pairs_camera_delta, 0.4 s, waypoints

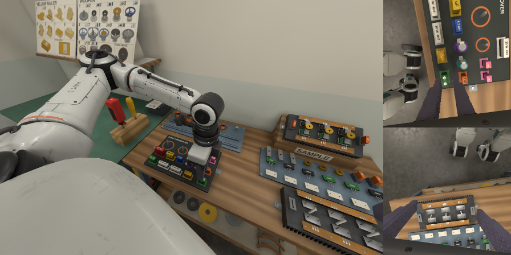R 364 166 171, 0 77 64, -75 -42 50, 128. L 37 157 452, 0 77 64, 41 -59 70, 24. Base. Head 41 40. Camera 472, 0 -77 -64

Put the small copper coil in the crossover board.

R: position x=+0 y=+0 z=+0 | L: position x=-4 y=-69 z=+46 rotation rx=+0.0 ry=-2.4 rz=-1.7 grip=+24 | base forward=+0 left=+0 turn_left=+0.0
